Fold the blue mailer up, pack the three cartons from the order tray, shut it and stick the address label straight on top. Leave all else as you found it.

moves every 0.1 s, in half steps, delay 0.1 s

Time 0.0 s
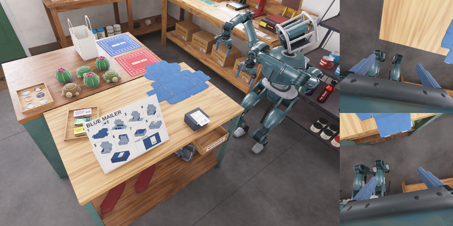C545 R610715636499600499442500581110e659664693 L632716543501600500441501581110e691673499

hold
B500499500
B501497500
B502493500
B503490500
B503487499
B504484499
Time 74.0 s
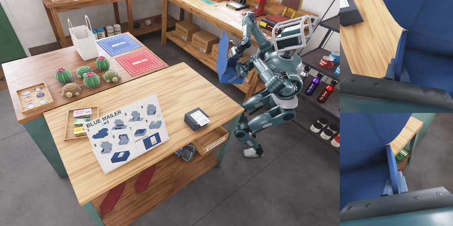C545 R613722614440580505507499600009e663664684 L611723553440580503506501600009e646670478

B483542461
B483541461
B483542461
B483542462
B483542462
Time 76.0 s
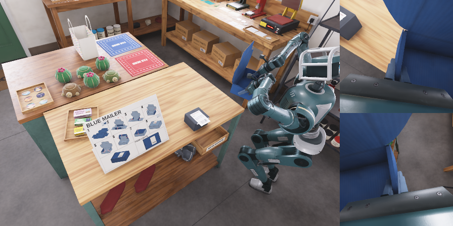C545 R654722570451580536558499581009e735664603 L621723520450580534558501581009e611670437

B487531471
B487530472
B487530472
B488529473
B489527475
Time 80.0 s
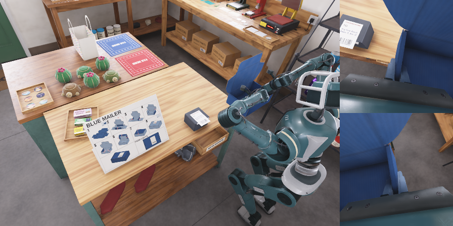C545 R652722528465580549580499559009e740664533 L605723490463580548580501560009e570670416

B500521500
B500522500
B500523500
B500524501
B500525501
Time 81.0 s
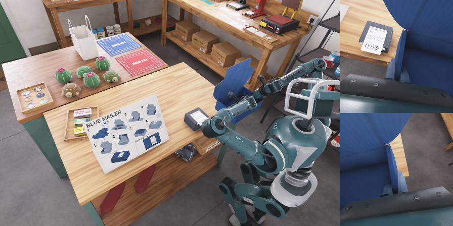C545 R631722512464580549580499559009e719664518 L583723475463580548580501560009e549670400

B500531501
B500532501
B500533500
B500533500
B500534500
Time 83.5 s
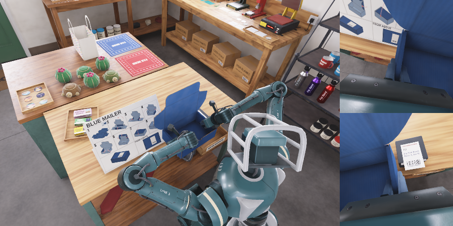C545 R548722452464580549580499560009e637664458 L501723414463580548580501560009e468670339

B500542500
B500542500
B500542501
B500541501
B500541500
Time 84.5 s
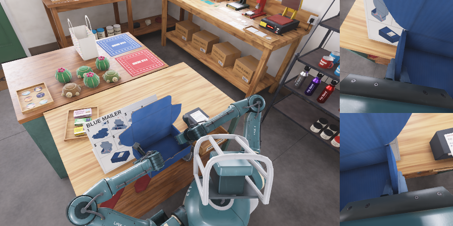C545 R511722425464580549580499560009e600664432 L465723387463580548579501561009e431670312

B500539500
B500539500
B500538500
B500538500
B500538501
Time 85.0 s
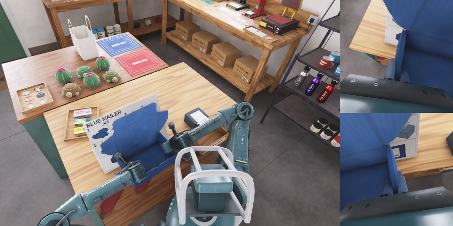C545 R495722412464580549580499560009e583664419 L448723374463580548579501561009e414670300

B500537501
B500536500
B500536500
B500536500
B500535501
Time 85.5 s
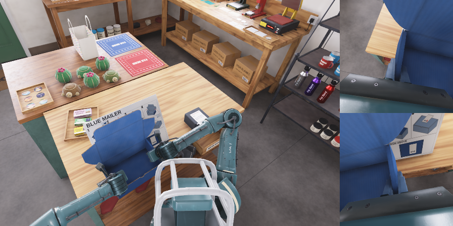C545 R478722400464580549580499560009e567664407 L431723362463580547579501561009e398670287

B500533501
B500532500
B500532500
B500531500
B500531500
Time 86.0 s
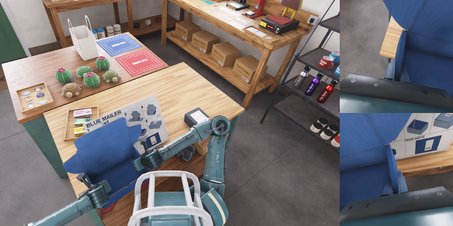C545 R464722390464580549580499561009e552664396 L417723351463580547579501561009e384670276

B500530500
B500529501
B500527501
B500527500
B500526500
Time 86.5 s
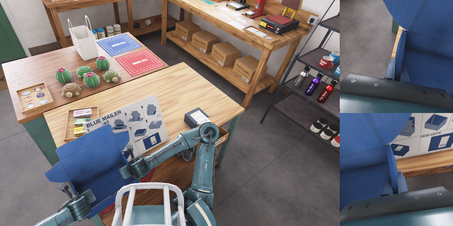C545 R451722380464580548579499561009e539664387 L404723342462580547579501561009e371670266

B500525500
B500523500
B500523500
B500522500
B500521500
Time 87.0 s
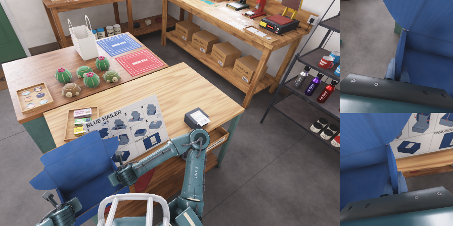C545 R441722372464580548579499561009e528664379 L394723334462580547579501561009e360670258

B500519501
B500518501
B500517500
B500516500
B500515500
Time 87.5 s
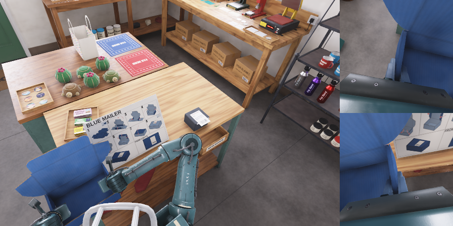C545 R432722366464580548579499561009e520664372 L386723327462580547579501561009e352670252

B500514500
B500512500
B500511500
B500510500
B500509500
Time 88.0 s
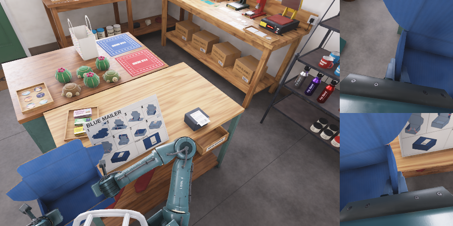C545 R427722362464580548579499561009e514664368 L380723323462580547579501561009e346670248

B500508500
B500506500
B500505500
B500504500
hold
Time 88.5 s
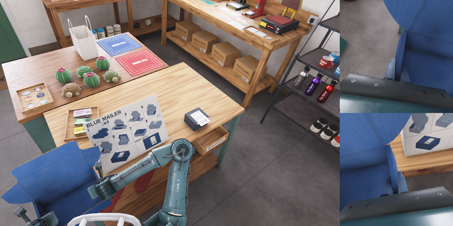C545 R424722360464580548579499561009e511664366 L377723321462580547579501561009e343670245

hold
hold
R500500500500500500500 L500500500500500500500
B500501499
B501503496
B502506493
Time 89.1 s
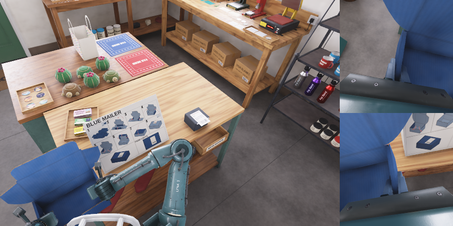C545 R424722359464580548579499561009e511664365 L377723321462580547579501561009e343670245

B502508491
B503510489
B504512486
B504514484
B504515481
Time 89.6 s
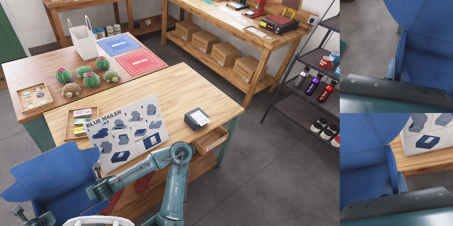C545 R423722359465580549581499558009e510664362 L375723322464580549581501559009e338670248

B505517479
B506519477
B507521475
B508523472
B508525470
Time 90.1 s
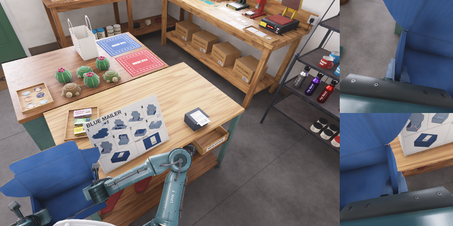C545 R422722359470580552586499551009e509664354 L371723326468580551586501551009e328670255

B508526468
B509528467
B510529465
B510531463
B510532461
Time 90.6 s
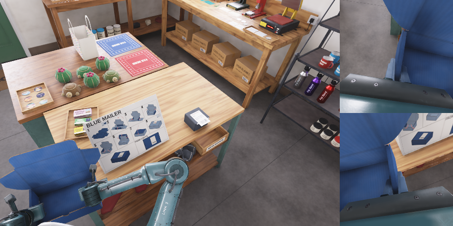C545 R420722358476580556592499540009e506664344 L365723332475580555591501540009e314670267

B511533459
B511534458
B512536457
B512537456
B512537455
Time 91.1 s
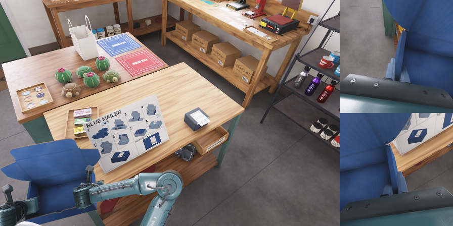C545 R418722358485580559597500525009e500664330 L360723341484580558597501526009e298670284

B513537454
B513538453
B513540453
B513540452
B514540452
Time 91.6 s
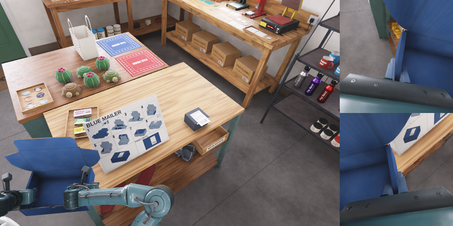C545 R415722359496580560600500508009e491664316 L355723352494580560600501509009e284670306

B514540452
B513540451
B513540451
B513540451
B514539452
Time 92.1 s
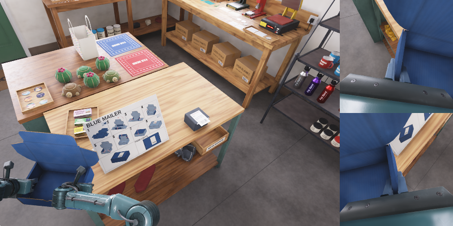C545 R412722359507580560599499490009e479664304 L352723363505580560599501490009e274670332

B514539452
B513539453
B512539454
B512538454
B513537455
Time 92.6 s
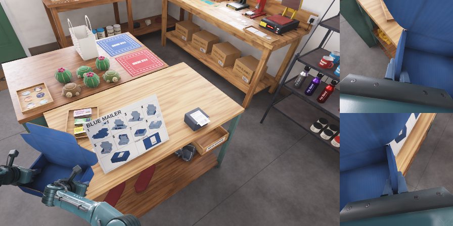C545 R409722361517580558596499472009e465664294 L351723376516580558596501472009e269670358

B513536456
B512535457
B511534458
B510533460
B510532462
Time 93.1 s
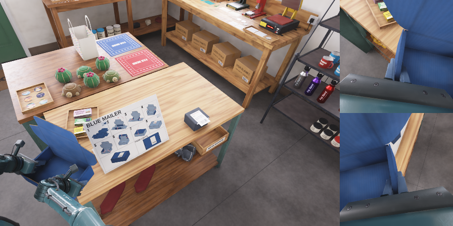C545 R407722362527580554590499456009e452664287 L352723387525580555590501457009e269670383

B510531463
B510530464
B509528466
B508526469
B508524471
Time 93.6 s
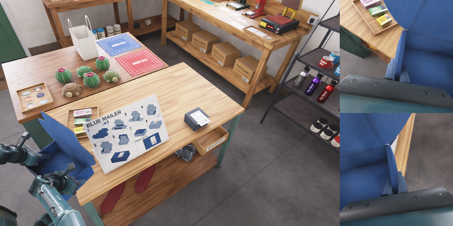C545 R406722364534580550583499444009e439664283 L354723396533580551583501445009e271670404

B507522473
B507521474
B506519477
B505518479
B505516481
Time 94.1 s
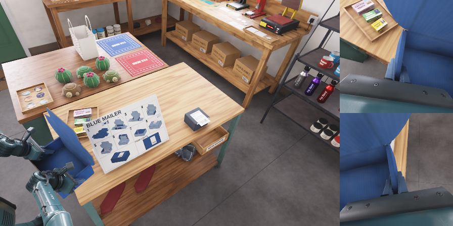C545 R405722365539580546577499436009e430664282 L357723402538580547577501437009e275670419

B504514484
B503511486
B503509489
B502507491
B502505494
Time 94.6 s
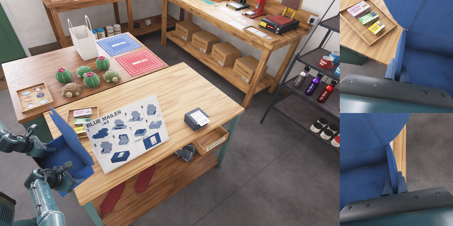C545 R404722366542580544573499432009e424664281 L359723405541580545573501432009e278670427

B501503496
hold
hold
R502504498 L502504498
R512528498 L514528500
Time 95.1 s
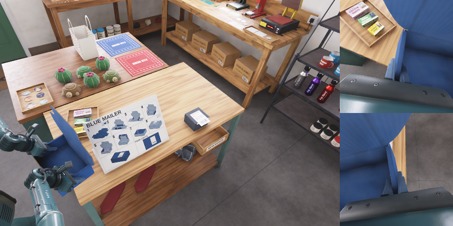C545 R404722366542580543572499431009e423664281 L359723406541580544573501431009e279670429

R525554498 L526556500
R531566499 L533568499
R531568499 L533570499
R525568498500502500500e517530507 L529568499500502500500e546524506
R518566499e512526510 L522566500e540526505
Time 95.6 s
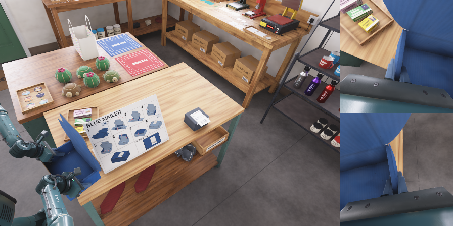C545 R411736366542580543572499431009e428672281 L365737406541580544572501431009e289676430

R510562500e512528516 L512562498e532528505
R504556499e511528518 L504556499e525528506
R500542500e509520518 L500544498e517522505
R498530500500500500535e504512515 L500532498500500500535
R498516500 L500516500
